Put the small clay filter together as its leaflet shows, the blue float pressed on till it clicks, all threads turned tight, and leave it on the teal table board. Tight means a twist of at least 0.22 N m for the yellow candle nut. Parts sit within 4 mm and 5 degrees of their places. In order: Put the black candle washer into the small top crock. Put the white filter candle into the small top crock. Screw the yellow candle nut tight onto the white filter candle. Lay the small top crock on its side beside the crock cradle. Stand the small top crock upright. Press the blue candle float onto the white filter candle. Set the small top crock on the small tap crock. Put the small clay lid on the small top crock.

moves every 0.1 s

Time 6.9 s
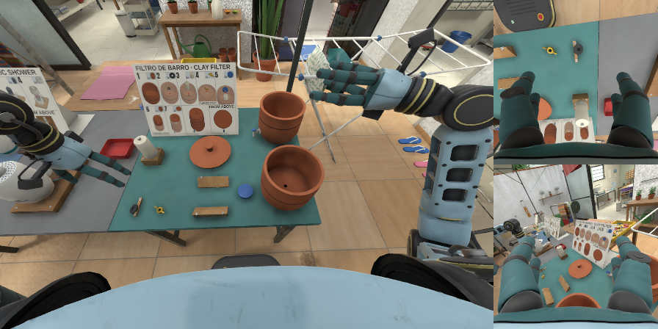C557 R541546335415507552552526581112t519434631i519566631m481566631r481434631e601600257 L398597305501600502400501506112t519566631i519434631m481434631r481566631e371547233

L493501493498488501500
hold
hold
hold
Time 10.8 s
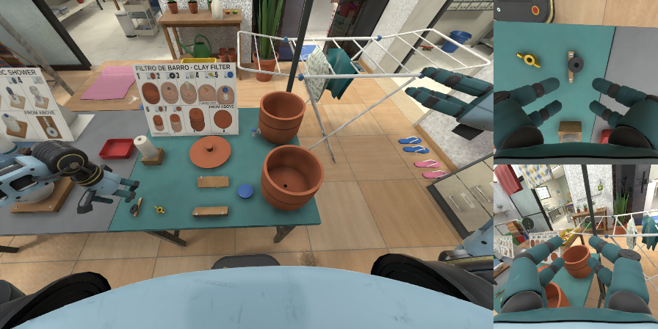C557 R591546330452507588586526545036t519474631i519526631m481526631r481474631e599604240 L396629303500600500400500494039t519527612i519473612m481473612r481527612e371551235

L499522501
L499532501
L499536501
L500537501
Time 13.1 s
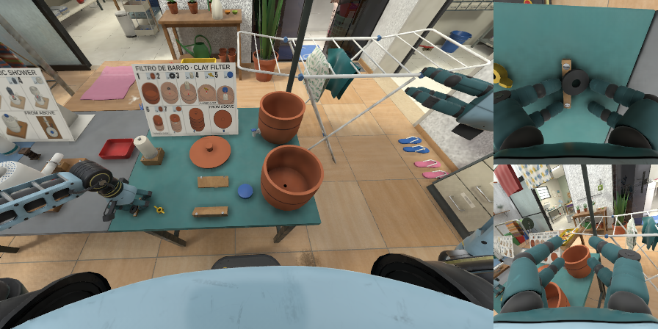C557 R591546330452507588586527545036t519474631i519526631m481526631r481474631e599604240 L396650304500600500400500494029t519522610i519477610m481477610r481523610e371557242

Lt500491499i500510499m500510499r500491499
Lt500494499i500499499m500496500r500494499
R499499498 Lt500499499i500502498m500502498r500499498
Lt500499498i500504497m500504497r500498497
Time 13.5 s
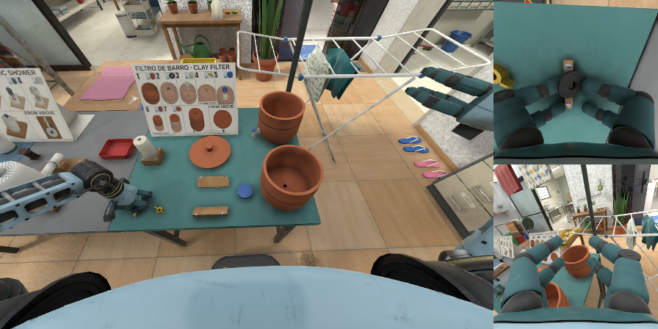C557 R591546330452507588586527545036t519474631i519526631m481526631r481474631e599604240 L396650304500600500400500494020t519515609i519479609m481478609r481516609e371557242

Lt500499498i500508496m500508496r500496497
Lt500498498m500508496r500495497
hold
Lr500498499
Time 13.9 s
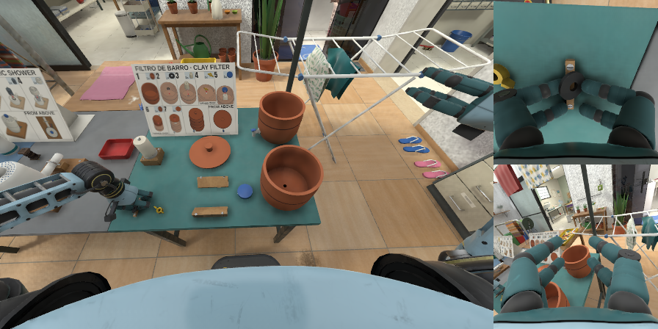C557 R591546330452507588586527545036t519474631i519526631m481526631r481474631e599604240 L397650304500600500400500495015t519514607i519482608m481482608r481512606e371558242

L496497499
L495494499
L495490499
L496488499i500504498m500504499r500501501
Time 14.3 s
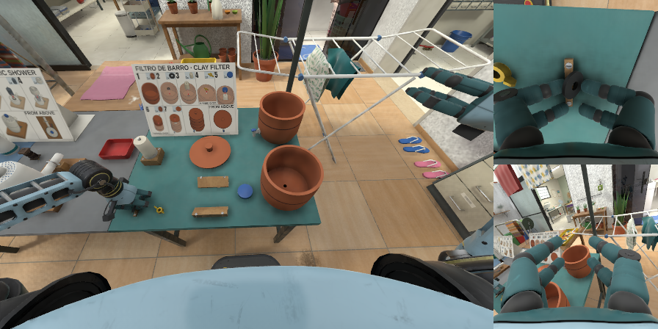C557 R591546330452507588586527545036t519474631i519526631m481526631r481474631e599604240 L396649304500600500400500494014t519514607i519483608m481483607r481512605e371557242

L497487499t500501501i500502499m500502499r500502501
L499484499t500499501i500504499m500504499r500499501
L500483499t500498500i500503499m500503499r500498500
L500482499t500500502i500500503m500501503r500501503
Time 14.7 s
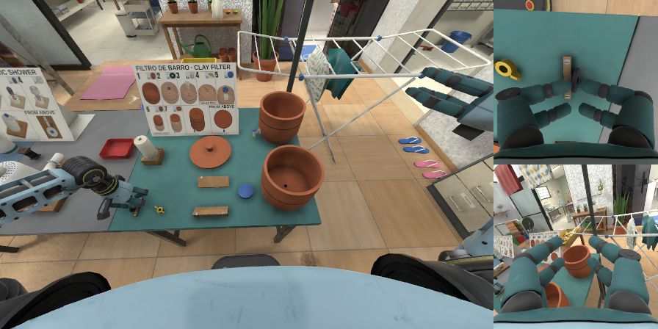C557 R591546330452507588586526545036t519474631i519526631m481526631r481474631e599604240 L396644304500600500400500494009t519513607i519487606m481487606r481511606e371555240

Lt500500501i500500502m500500502r500500502
L500492499t500501502i500498503m500499503r500503503
L500497499i500499501r500502501
hold
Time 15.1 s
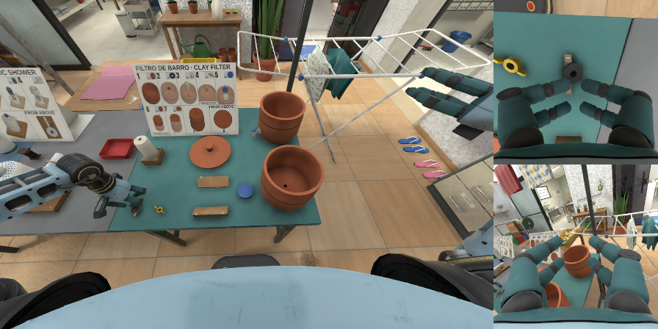C557 R591546330452507588586526545036t519474631i519526631m481526631r481474631e599604240 L396641304500600500400500494012t519514609i519486609m481486609r481514609e371554239

hold
hold
hold
L501499497501518496500t500510500i500491500m500491500r500509500
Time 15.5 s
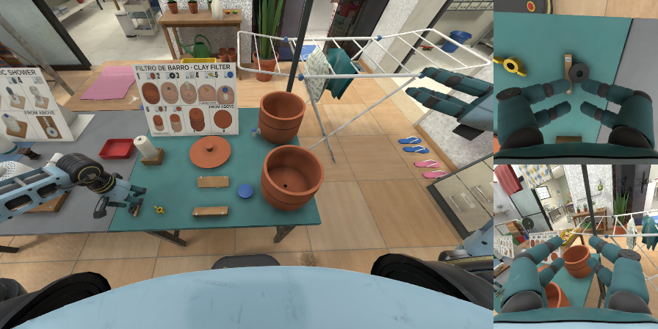C557 R591546330452507588586526545036t519474631i519526631m481526631r481474631e599604240 L396641304500600500400500495012t519514609i519486609m481486609r481514609e371554239

L501497496502535492500t500513502i500488502m500488502r500512502
L501496494503550489500i500489502
L502496494505556488500m500493501
L502496493508558488500t500502500
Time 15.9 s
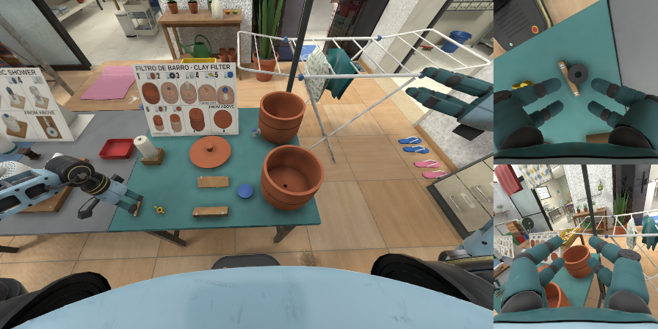C557 R591546330452507588586526545036t519474631i519526631m481526631r481474631e599604240 L397640303511599500411510544036t519526611i519475611m481475611r481525611e371553237

L502496494510558487500
L502496494512558487500r500501500
L502496494513557488500
L502496493516557488500
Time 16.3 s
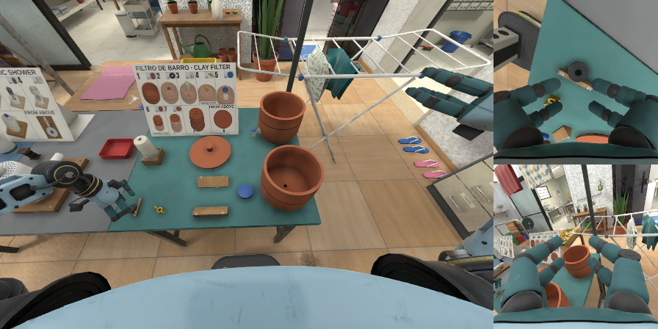C557 R591546330452507588586526545036t519474631i519526631m481526631r481474631e599604240 L398639301525597501455511588036t519527611i519474611m481473611r481526611e371551234

L502496493517554488500
L501497495513539491500
L501498497508523495500
hold
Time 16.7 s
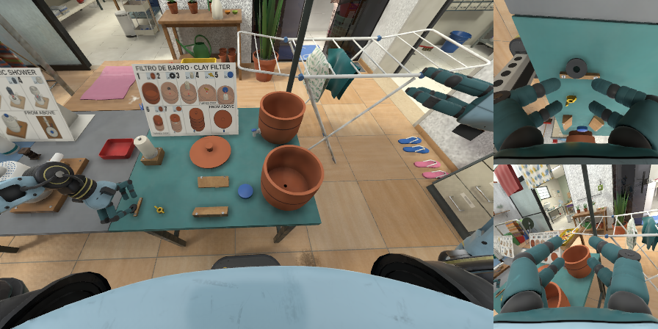C557 R591546330452507588586526545036t519474631i519526631m481526631r481474631e599604240 L398638300535594501493501600036t519527611i519474611m481473611r481526611e371550233

hold
hold
hold
L502506499500500503500
L503513500500500505500
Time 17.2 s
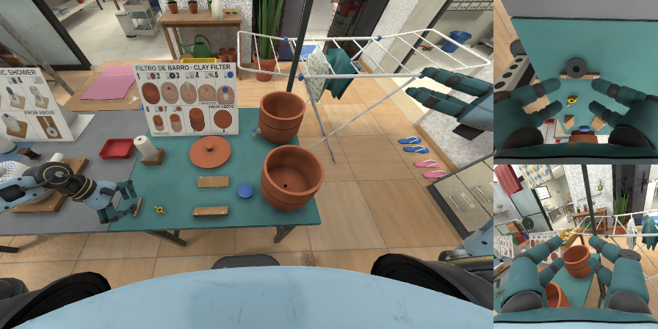C557 R591546330452507588586526545036t519474631i519526631m481526631r481474631e599604240 L398638300535594501496500600036t519527611i519474611m481473611r481526611e371550233

L504519500500500506500
L505521500500500506500
L504519499
L504516499
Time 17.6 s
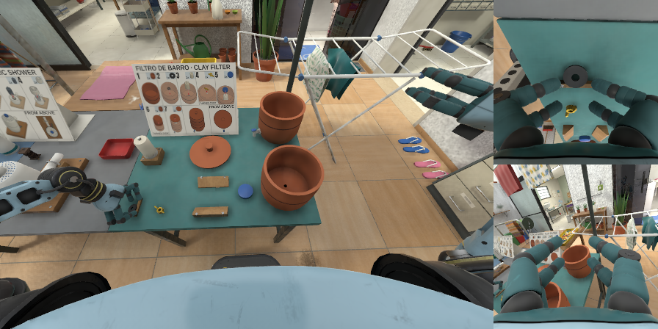C557 R591546330452507588586526545036t519474631i519526631m481526631r481474631e599604240 L400645300529596501496500600036t519526611i519474611m481473611r481526611e371552235

L503510499
hold
hold
hold
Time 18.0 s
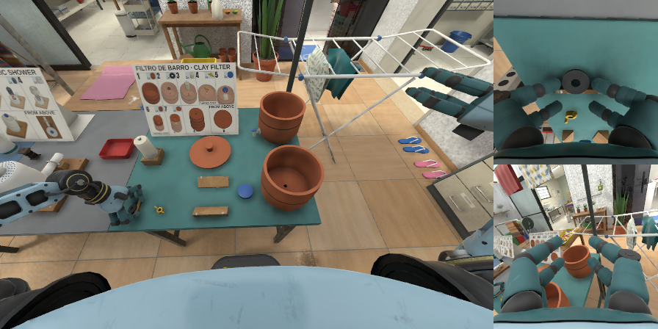C557 R591546330452507588586526545036t519474631i519526631m481526631r481474631e599604240 L400648300528596501496500600036t519526611i519474611m481473611r481526611e371553236

hold
Lt500490498i500510498m500510498r500490498
hold
Lt500491498
Lt500500499i500500499m500506499r500494499
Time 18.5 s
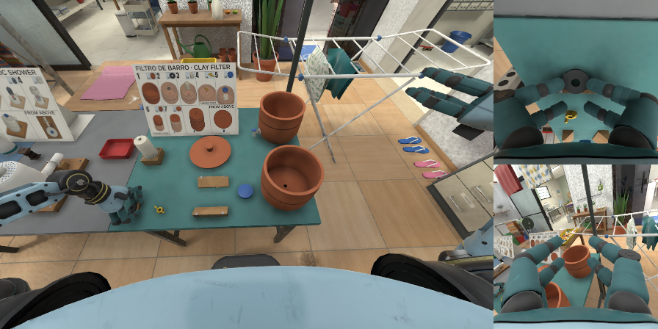C557 R591546330452507588586526545036t519474631i519526631m481526631r481474631e599604240 L400647300528596501496500600025t519520610i519479611m481482609r481518609e371553237

Lt500498499i500503498m500501499r500499499
Lt500497498i500506496m500503498r500497498
L500499499
L500496499i500507497
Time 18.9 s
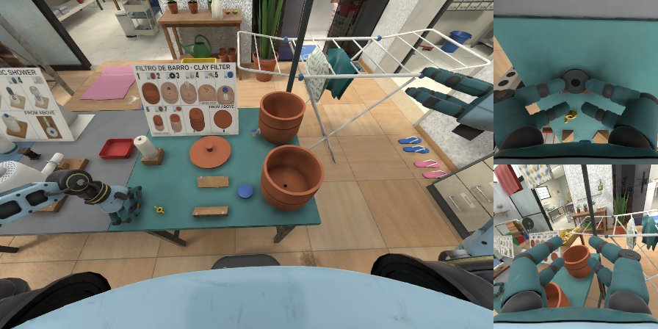C557 R591546330452507588586526545036t519474631i519526631m481526631r481474631e599604240 L400647300528596501496500600022t519518608i519481608m481485608r481515608e371553236

L501493499t500497499m500502499r500498499
L501489499t500496499i500505498m500502499r500498499
L500487499t500495498i500506497m500503499r500497499
L500485499i500507496m500503498r500497498
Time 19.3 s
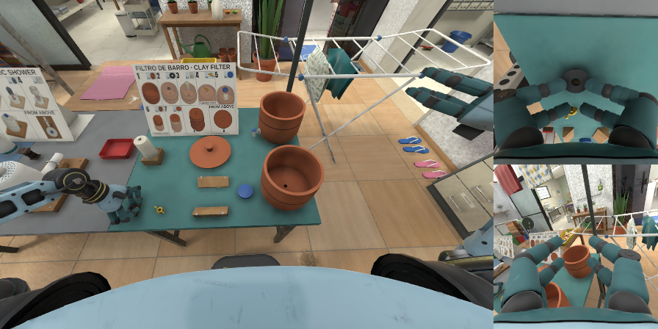C557 R591546330452507588586526545036t519474631i519526631m481526631r481474631e599604240 L400645300528596501496500600021t519518609i519481609m481487607r481513607e371552235

L500484499
L500482499
L500485499
L500490499
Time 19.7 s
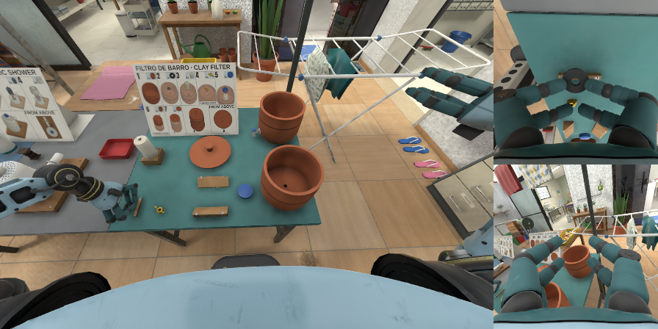C557 R591546330452507588586526545036t519474631i519526631m481526631r481474631e599604240 L400640300528596501496500600021t519518609i519481609m481489605r481511605e371550233

Lt500494497i500508496m500501500r500499500
hold
L500499500
hold
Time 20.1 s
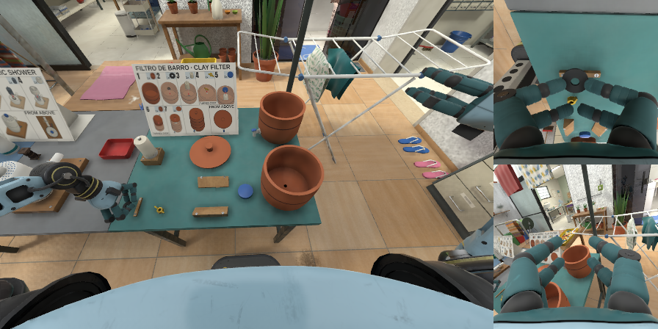C557 R591546330452507588586526545036t519474631i519526631m481526631r481474631e599604240 L400639300528596501496500600021t519518609i519481610m481490605r481510605e371550233

hold
hold
L497485503501500501500
L494469507503500503500
L490448511505500505500
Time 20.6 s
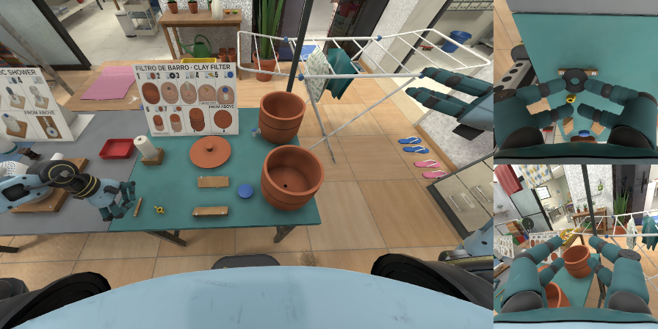C557 R591546330452507588586526545036t519474631i519526631m481526631r481474631e599604240 L400635301527596502496499600021t519518609i519481610m481490605r481510605e371549232

L488434514507500507500e501488482
L487425515508500508500e502489482
L488420516510500509500e502493484
L496419518511499509500i500509494
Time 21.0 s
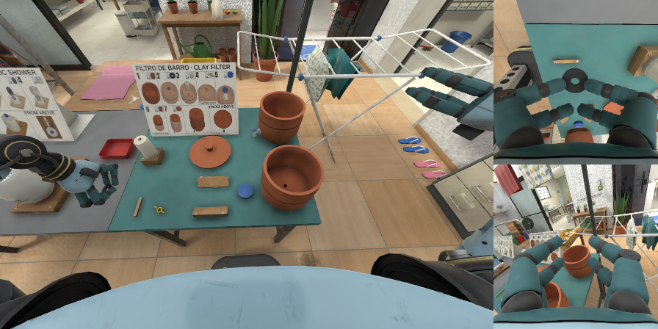C557 R591546330452507588586526545036t519474631i519526631m481526631r481474631e599604240 L395614306519598510496490599021t519518609i519481610m481490605r481510605e371545227

L508422519511499509500
L531438522510499506500
L552456525508500503500
L570475527507500500500
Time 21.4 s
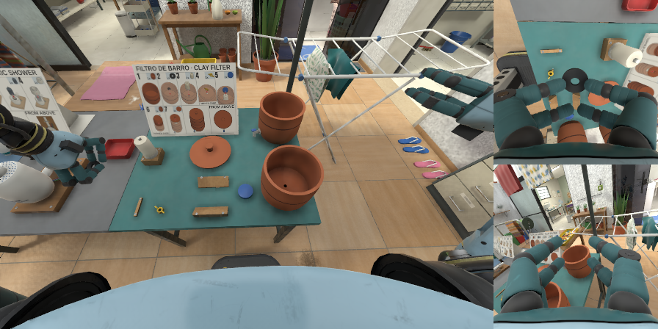C557 R591546330452507588586526544036t519474631i519526631m481526631r481474631e599604240 L402593313511597521497479598021t519518609i519481610m481490605r481510605e371546229

L579488526505500498500
L583496523505500496500
L585498520504500495500
L586499516504501495500
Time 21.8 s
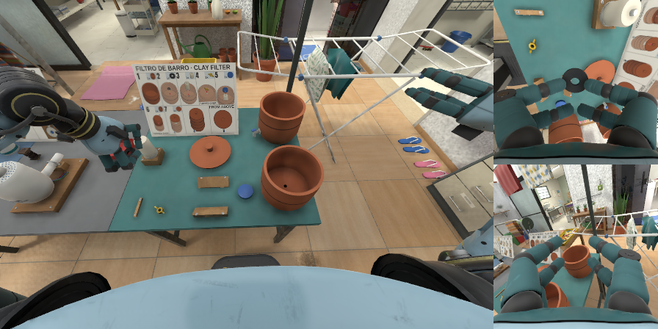C557 R591547330452507588586526544036t519474631i519526631m481526631r481474631e599604240 L426591321513596526496475597021t519518609i519481610m481490605r481510605e372552248

L587499513504501495500
L587500510503501495500e530515567
L587500507503500494500t500496498i500510494
L587500504502500494500
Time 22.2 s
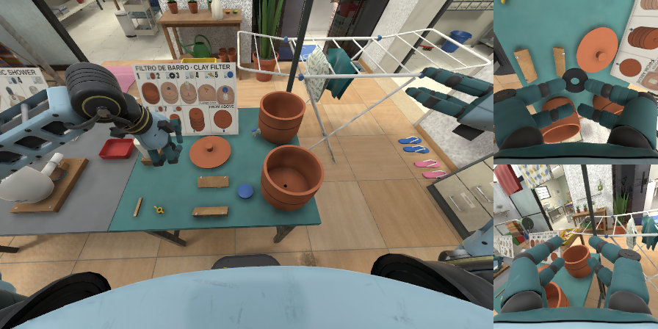C557 R591546330452507588586526544036t519474631i519526631m481526631r481474631e599604240 L453590325518594529495472596021t519518609i519481610m481490605r481510605e381557269

L587499501501500494500
L587499498501501494500
L587500496501501494500
L587500495500501494500
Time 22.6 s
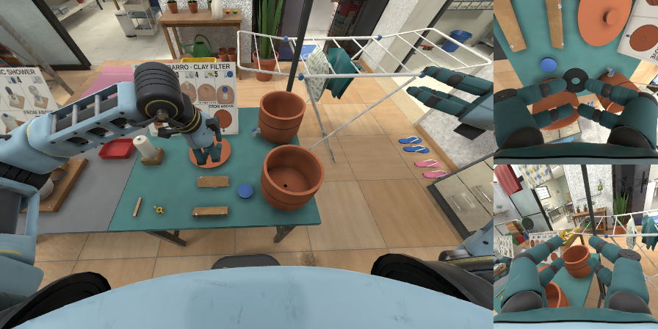C557 R591546330452507588586526544036t519474631i519526631m481526631r481474631e599604240 L480590325523593529494471596021t519518610i519481609m481490605r481510605e397559287

L587500493
L587499493496500498500
L587499492493500502500
L587499493488500507500
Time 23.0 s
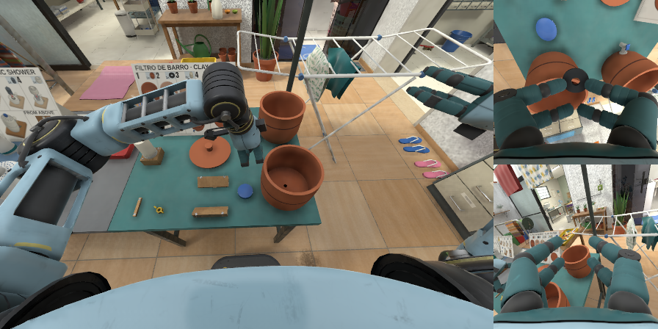C557 R591546330452507588586527544036t519474631i519526631m481526631r481474631e599604240 L507590324525593526493475597021t519518610i519481609m481490605r481510605e421559299

L587501493484500512500
L581510493482500517500
L571521492482500519500e609481483
L547532491486500516500e581487481
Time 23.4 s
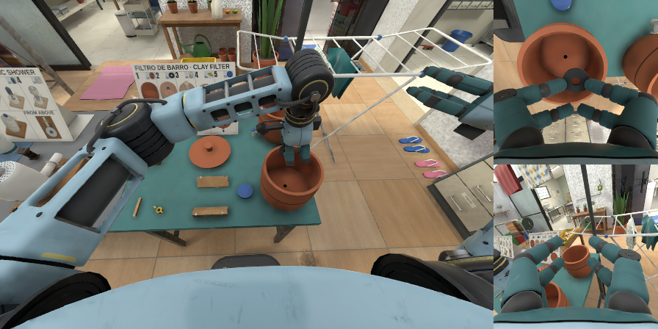C557 R590546330452507588586527544036t519474631i519526631m481526631r481474631e599604240 L533592321509599507496493600021t519518610i519481609m481490605r481510605e454553300

L524538491492499510500
L506530494497499505500
hold
hold
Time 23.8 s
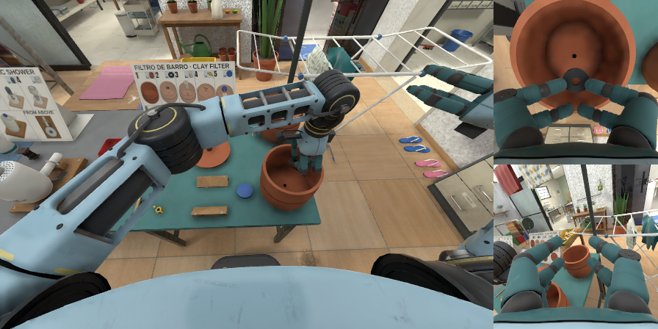C557 R590545330452507588586527544036t519474631i519526631m481526631r481474631e599603240 L539602319500600500496500600021t519518610i519481609m481490605r481510605e466552297

L499502499
hold
L499500499
hold
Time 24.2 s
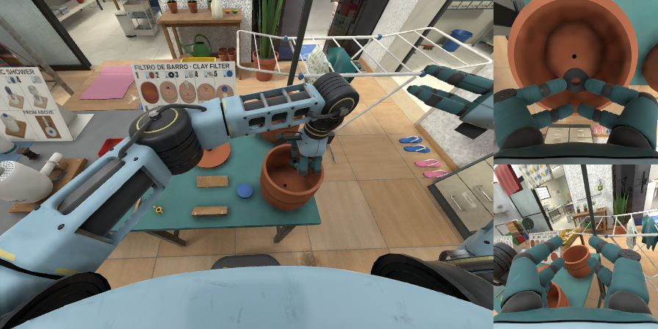C557 R590545330452507588586527545036t519474631i519526631m481526631r481474631e599603240 L539602319500600500496500600021t519518610i519481609m481490605r481510605e466552297

hold
L498500499
L497500499
hold
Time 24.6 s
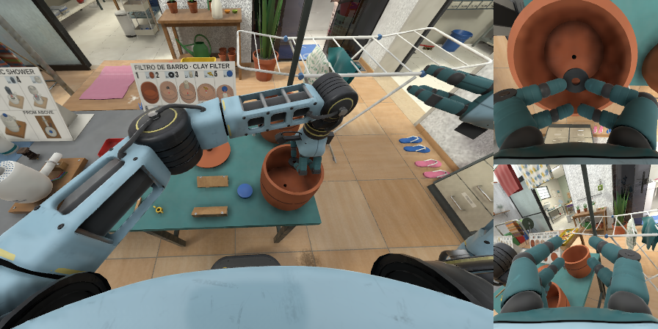C557 R590545330452507588586527545036t519474631i519526631m481526631r481474631e599603240 L539602319500600500496500600021t519518610i519481609m481490605r481510605e465553297

L497499499
hold
hold
hold
L500514498
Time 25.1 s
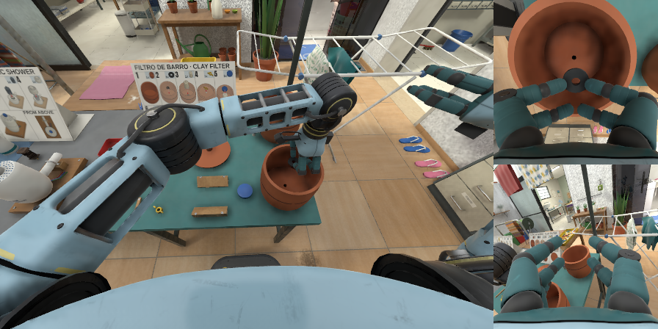C557 R590545330452507588586527545036t519474631i519526631m481526631r481474631e599603240 L538602319500600500496500600021t519518610i519481609m481490605r481510605e465553297

L500528498
L501542497
L501547496
L501549496
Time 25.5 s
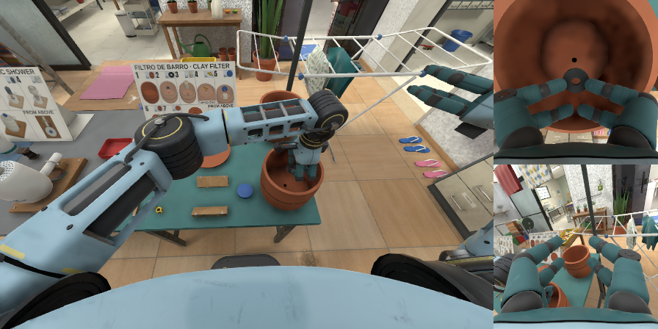C557 R590545330452507588586527544036t519474631i519526631m481526631r481474631e599603240 L539613319500600500496500600021t519518610i519481609m481490605r481510605e465557296

L500549496500500499500
L499549497
L499548498
L499542499
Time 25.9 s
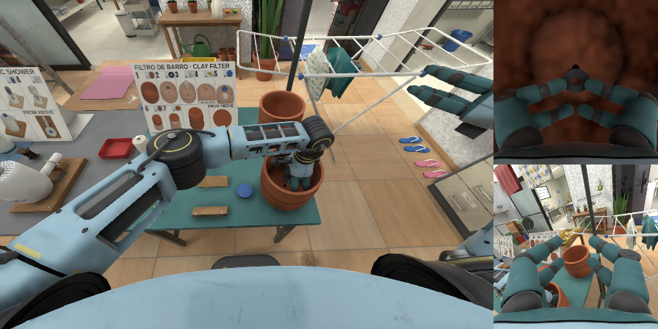C557 R590545330452507588586527544036t519474631i519526631m481526631r481474631e599603240 L539628318500600499496501600021t519518610i519481609m481490605r481510605e466564295

L499535499
L499524499
L499516499
L499508499
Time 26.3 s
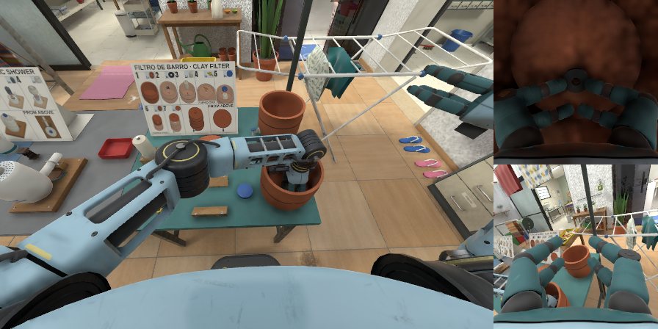C557 R590545330452507588586527544036t519474631i519526631m481526631r481474631e599603240 L539638318500600500496500600021t519518610i519481609m481490605r481510605e468569293

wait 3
Lt500497498i500504497
Lt500500501i500500501
Lt500502500i500498500m500498500r500502500
Lt500505500i500495500m500495500r500505500
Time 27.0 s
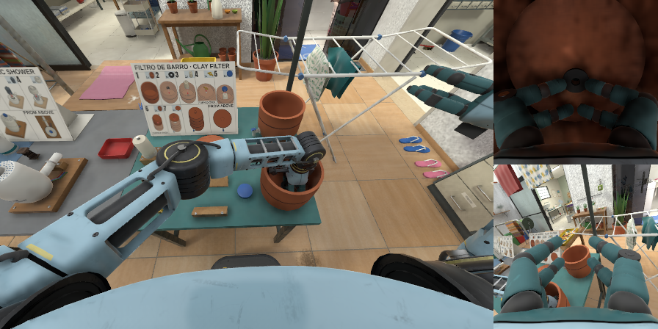C557 R590545330452507588586527545036t519474631i519526631m481526631r481474631e599604240 L539639318500600500496500600021t519519610i519481609m481490605r481510605e468569293

Lt500509502i500491502m500487503r500513503
Lt500509503i500492503m500487505r500513505
Lt500504501i500495501m500489504r500511504
Li500499500m500493503r500507503
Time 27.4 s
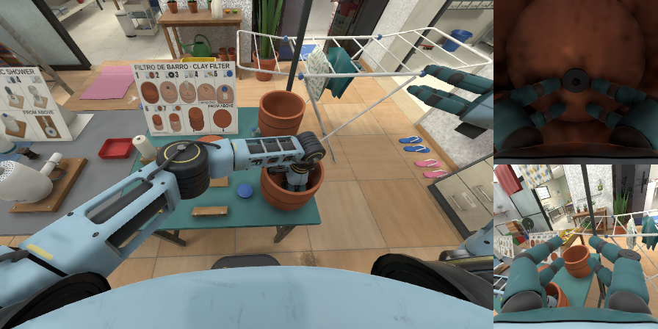C557 R590545330452507588586527545036t519474631i519526631m481526631r481474631e599604240 L539639318500600500496500600037t519527611i519473611m481477609r481522609e468569293

hold
hold
L499498499
L499496499
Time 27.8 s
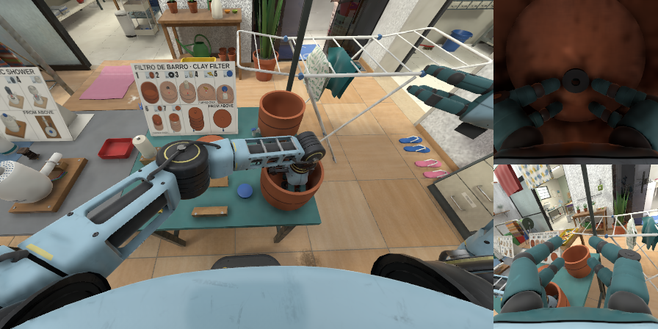C557 R590545330452507588586527545036t519474631i519526631m481526631r481474631e599603240 L539639318500600500496500600037t519527611i519473611m481474610r481526610e468569293

L499492499
L498488499
L497481499
L496471499
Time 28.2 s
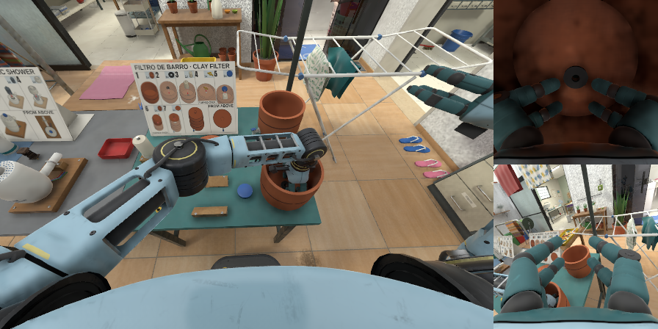C557 R590545330452507588586527545036t519474631i519526631m481526631r481474631e599603240 L539635318500600500496500600037t519527611i519473611m481474610r481526610e467568294

L496459499
L497448499
L498441499
L498437499
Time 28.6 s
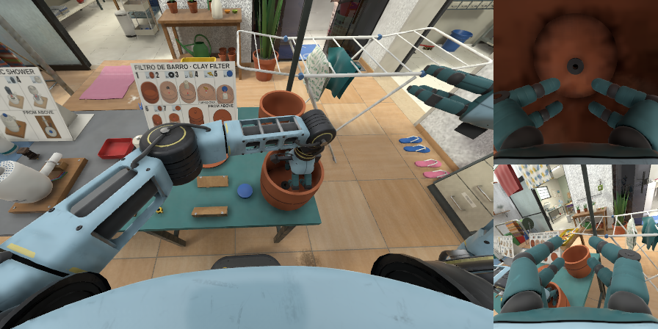C557 R590545330452507588585527545036t519474631i519526631m481526631r481474631e599604240 L538619318501600500495500600037t519527611i519473611m481474610r481526610e464561296

L498438499
L499440498
L499451498
L499468498
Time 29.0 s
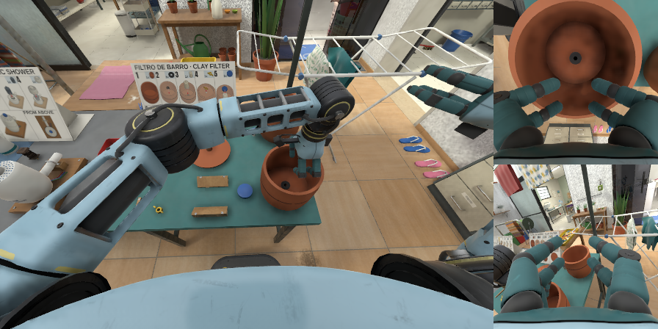C557 R590545330452507588585527545036t519474631i519526631m481526631r481474631e599604240 L538602318501600500495500600037t519527611i519473611m481474610r481526610e464553298

hold
hold
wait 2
Lm500499501r500501501
Lt500505507i500495507m500495507r500506507
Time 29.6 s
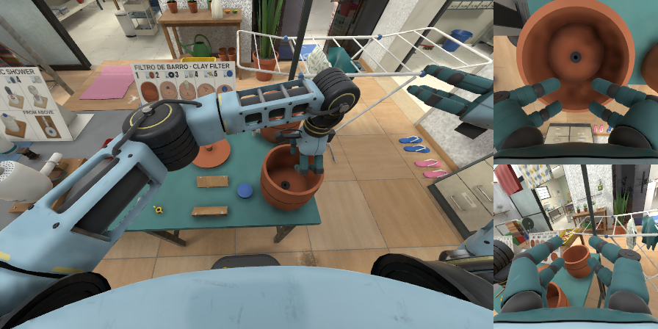C557 R590545330452507588586527545036t519474631i519526631m481526631r481474631e599603240 L538600318500600500496500600037t519527611i519473611m481474611r481526611e464551298

Lt500517516i500483516m500482516r500518516
Lt500530519i500469519m500469519r500531519
Lt500533513i500469515m500469515r500530515
Li500479508m500479508
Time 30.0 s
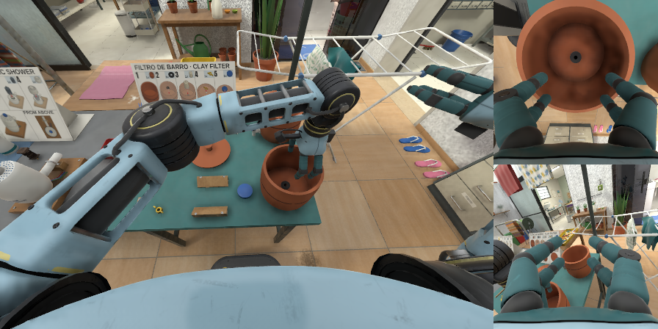C557 R590545330452507588586527545036t519474631i519526631m481526631r481474631e599603240 L538600318500600500496500600091t519555630i519448630m481448630r481552630e464551298

Li500486502m500486502r500514502
Lt500504500i500493500m500493500
Lt500501500
L498497499t500494500i500505499m500505499r500494499
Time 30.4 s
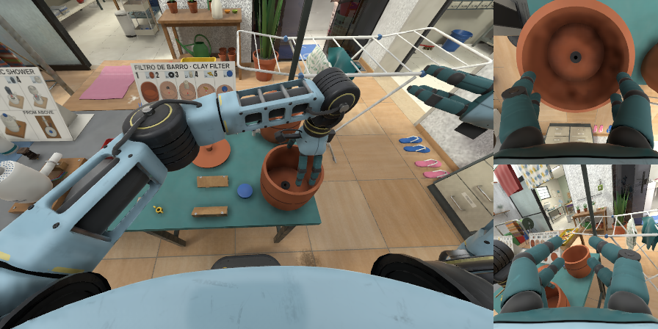C557 R590545330452507588586527545036t519474631i519526631m481526631r481474631e599603240 L538600318500600500496500600112t519566631i519435632m481434632r481566631e464551298

L494483500503500497500t500488500i500511499m500511499r500488499
L485468502507500493500t500488500m500511500
L463466507513500487500t500489500i500511500m500511500r500489500e439495516
Re500500501 L440474512519500483500t500488500i500512500m500512500r500488500e410504515
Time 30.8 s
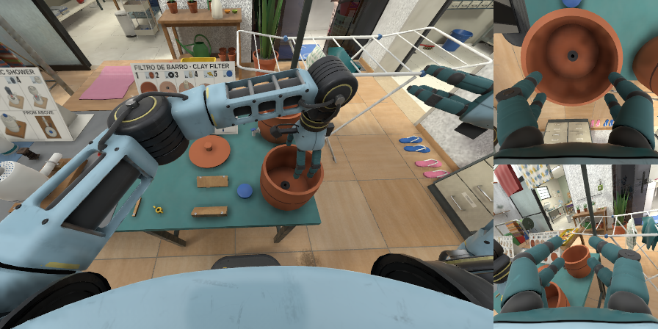C557 R590545330452507588585527545036t519474631i519526631m481526631r481474631e599604240 L534593319506600506495494600092t519553631i519445631m481445631r481554631e456549300

L422486516523500482500t500488500i500512500m500511500r500487500
L413493517524500485500t500490500i500511500m500511500r500489500
L412498517520500491500t500496500i500505500m500504500r500495500
L412499518514499498500t500498500i500504500m500504500r500497500
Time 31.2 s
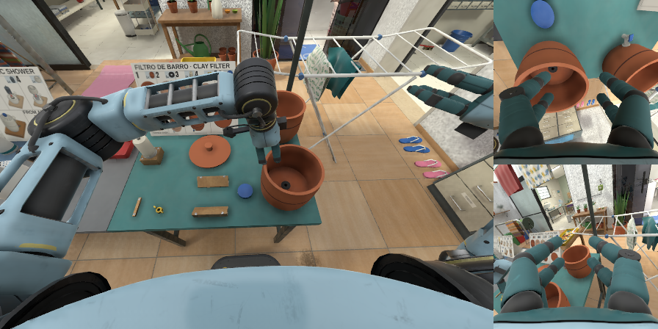C557 R590545330452507588585526545036t519474631i519526631m481526631r481474631e600604240 L511589326523592530492471595067t519541631i519457631m481457631r481542631e424552300

L413500519509498504500t500498500i500504500m500503500r500496500
L413501520506498508500t500493500i500510500m500509500r500490500
L412501521504498510500t500498500i500503500m500503500r500497500
L411500521503498511500t500501500i500499500m500500499r500502500
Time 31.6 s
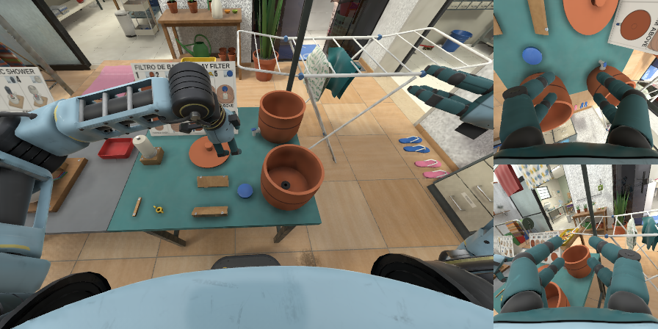C557 R591545330452507588585527545036t519474631i519526631m481526631r481474631e599604241 L484589332519590539492462592057t519537631i519464631m481462631r481536631e401552291

L411500521503497511500m500497500
L411500521502497511500m500498500
L412500521502497511500
L412500521501497511500e468494462
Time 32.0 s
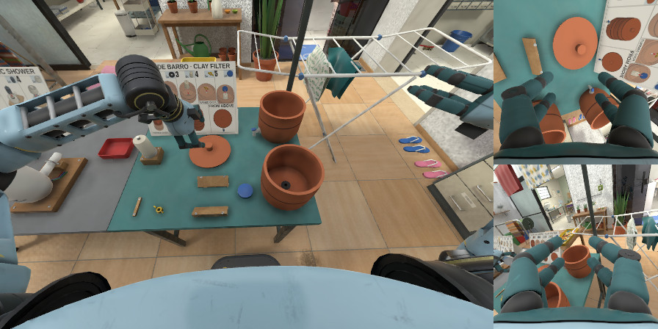C557 R591545330452507588585527545036t519474631i519526631m481526631r481474631e600604241 L457589340508591542494459591063t519539631i519460631m481460631r481540631e388552279

L412500521500498511500
L412500521498498510500
L412500522491498508500
L412502523482498506500
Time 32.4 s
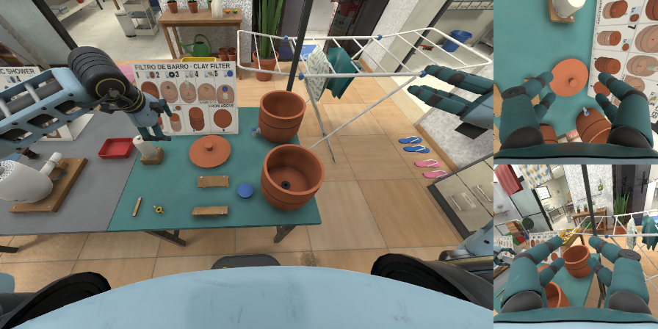C557 R591545330452507588585526545036t519474631i519526631m481526631r481474631e600604241 L430589347498592540497460592063t519540631i519460631m481460631r481540631e380550269

L415510523475499502500
L422520521472499499500
L435529517474500496500
L450532512478500496500
